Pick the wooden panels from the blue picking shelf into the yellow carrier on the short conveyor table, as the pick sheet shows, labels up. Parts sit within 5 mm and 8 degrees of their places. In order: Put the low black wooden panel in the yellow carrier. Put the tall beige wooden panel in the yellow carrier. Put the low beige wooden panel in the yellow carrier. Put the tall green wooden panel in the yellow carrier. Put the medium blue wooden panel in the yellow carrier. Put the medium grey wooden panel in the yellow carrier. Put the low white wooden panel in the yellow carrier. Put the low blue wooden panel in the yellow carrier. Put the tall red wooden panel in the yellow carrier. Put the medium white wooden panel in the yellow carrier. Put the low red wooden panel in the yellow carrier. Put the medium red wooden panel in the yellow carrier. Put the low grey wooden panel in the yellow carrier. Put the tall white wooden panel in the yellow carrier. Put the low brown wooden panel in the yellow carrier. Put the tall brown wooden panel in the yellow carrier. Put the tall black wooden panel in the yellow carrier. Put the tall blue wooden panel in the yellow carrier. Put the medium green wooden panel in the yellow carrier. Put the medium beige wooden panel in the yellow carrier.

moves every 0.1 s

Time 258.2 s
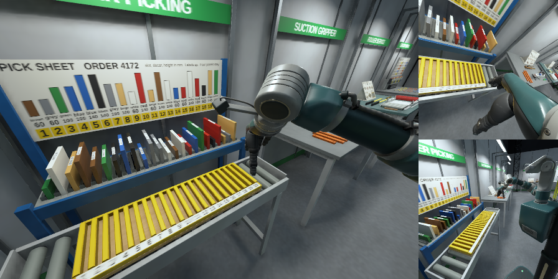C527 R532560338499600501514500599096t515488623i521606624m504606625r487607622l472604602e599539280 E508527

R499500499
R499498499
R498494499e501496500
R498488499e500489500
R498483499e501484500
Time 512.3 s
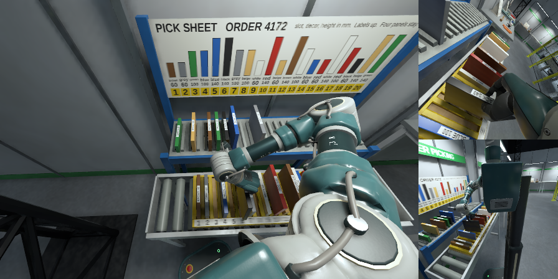C552 R538653308500600500600500501004t515533624i516559625m507545563r490543556l478542551e582570319 E474552

R501516498
R500511499t507536482
R499504499
hold
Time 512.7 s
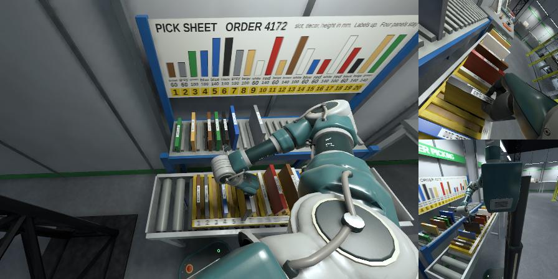C552 R539658308500600500600500500004t515533624i516559625m507545563r490543556l478542551e581572319 E474552

hold
hold
R499502499500499499500
R498506500500498499500
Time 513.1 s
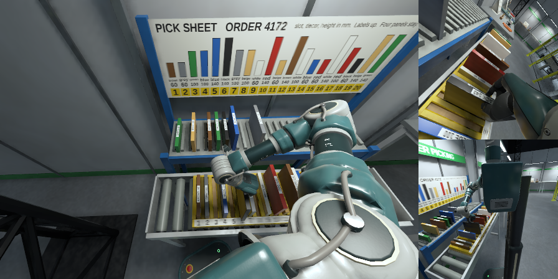C552 R538659308500600500600500501004t515533624i516559625m507545563r490543556l478542551e581573319 E474552

R498507505
R499506511
R499504515
R499503514501500500500
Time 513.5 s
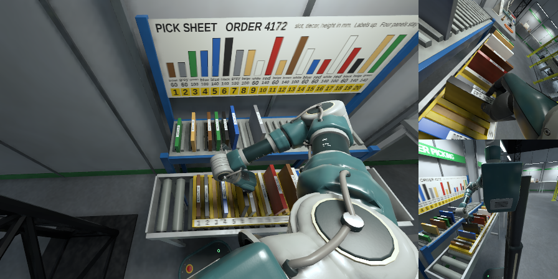C552 R538662313500600500600500502004t516533624i516559625m507545563r490543556l478542551e580573319 E474552

R499502506502500500500
R499503496503500500500
R499506489505500500500
R500508486505500500500
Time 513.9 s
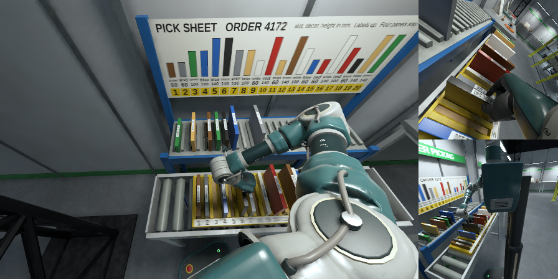C552 R538664312500600505600499502004t515533624i516559625m507545563r490543556l478542551e579575320 E474552

R500506489
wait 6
R500499499
hold
R500499499501500500500
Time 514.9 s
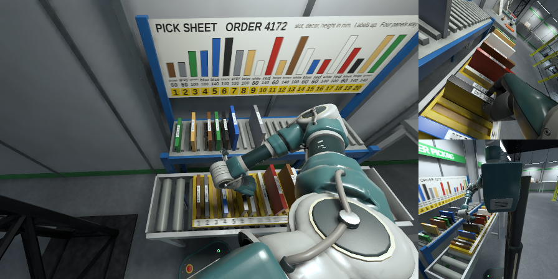C552 R538665310500600506600500502004t516533624i516559625m507545563r490543556l478542551e578577319 E474552

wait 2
R500500498t503520493i503480492
Rt500501500i500499500
Rt500499500i500501500
Rt500499500i500502500
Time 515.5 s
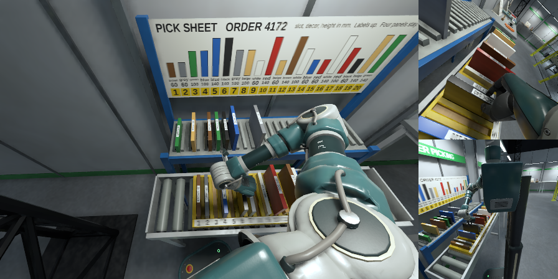C552 R538665310500600507600500502007t515531624i516561626m507545563r490543556l478542551e578577319 E474552

Rt500499499
R499500499t500498500i500502500
Rt500495500i499506500m500498503r500500503l500499503
Rt500495500i499505500m500499503r500499503
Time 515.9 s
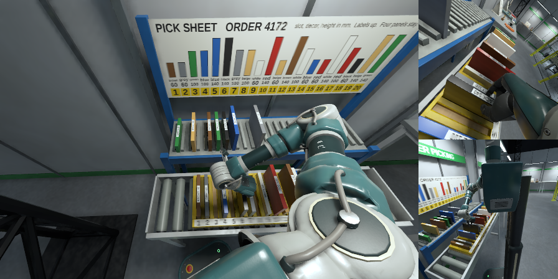C552 R538665310500600507600500502010t515529624i516564626m507545563r490543556l478541551e578577319 E474552

Rt500497500m500499508r500498507l501498506
Rr500499504l500499503
Rm500500504r500500504
Rm500500502r500500503l500500502
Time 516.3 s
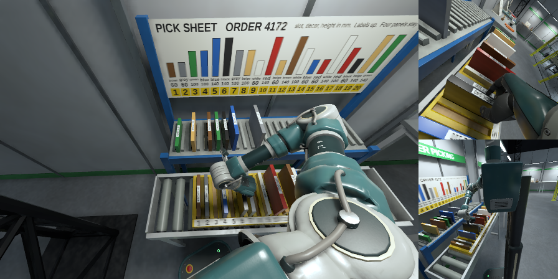C552 R538665310500600507600500502015t515526624i515568626m507544570r490541562l478540556e578577319 E474552

R500492499m500500502
R500479499
R499468506m500500502r500500502l500500502
R499463518m500500502
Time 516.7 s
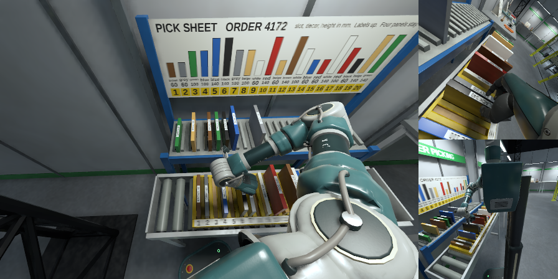C552 R538658311500600507600500502015t515526624i515568626m507543572r490541565l478539558e581573319 E474552

R497462531501499500500r500499501e511473500
R496464539l501500501
R496466543502499501500
R496468544
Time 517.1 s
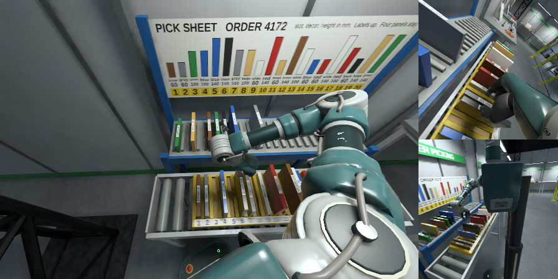C552 R537643326499600508600501503015t515526624i515568626m507543574r490540566l479539560e584564319 E474552

R497468543
R496467543502500500500
R495469544
R495473546502499500500
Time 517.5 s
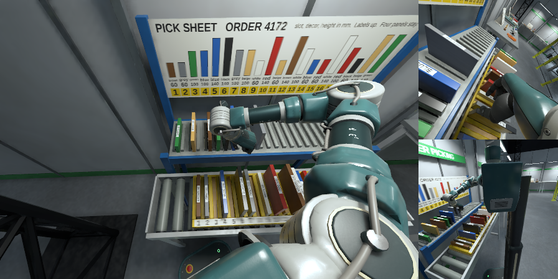C552 R536630344498600510600501503015t515526624i515568626m507543574r490540566l479539560e584558319 E474552

R495480549
R496488552
R496495551e482494511
R496499549
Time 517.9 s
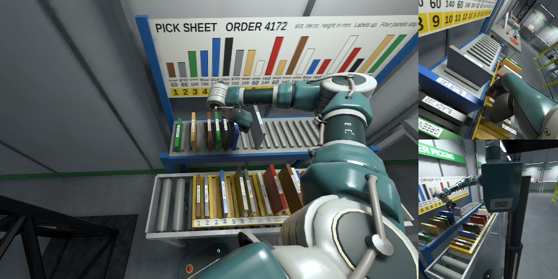C552 R534625365498600510600501504015t515526624i515568626m507543574r490540566l479539560e579555323 E474552

R496500543
R496501536
R497502527
R498504519
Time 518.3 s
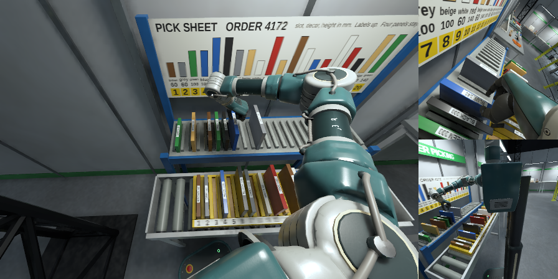C552 R533625381498599510600501504015t515526624i515568626m507543574r490540566l479539560e571555327 E474552

R499508512
R499512505
R499514500
R499514498
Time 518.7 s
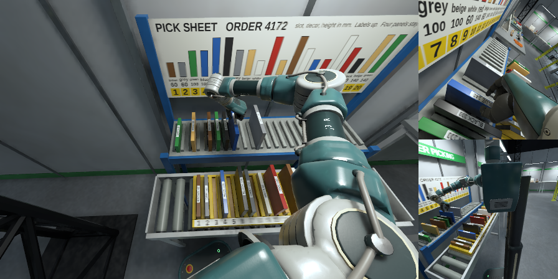C552 R533630384498599510600501504015t515526624i515568626m507543574r490540566l479539560e568557328 E474552

R499512498
R500509498
R500504498
hold
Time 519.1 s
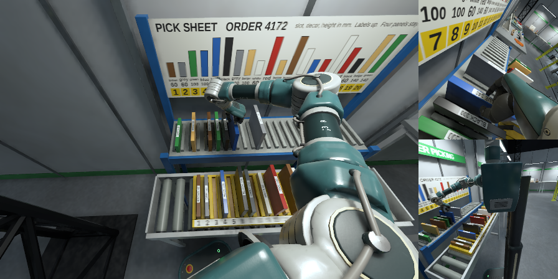C552 R533634384498599511600501504015t515526624i515568626m507543574r490540566l479539560e567559328 E474552

hold
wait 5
Rt500504501i500494500
hold
Rt500504500i500494500
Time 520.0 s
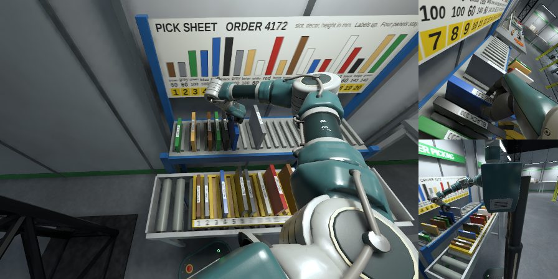C552 R533634384498599511600501504009t515529625i515563626m507543574r490540566l479539560e567559328 E474552

Rt500506500i501494500
Rt500506500i501494500
Rt499501500i500498500
Rt501514495i502484494m500500499r500501499l500500499
Rt503529487i506470485m500500497r500500497l500500497
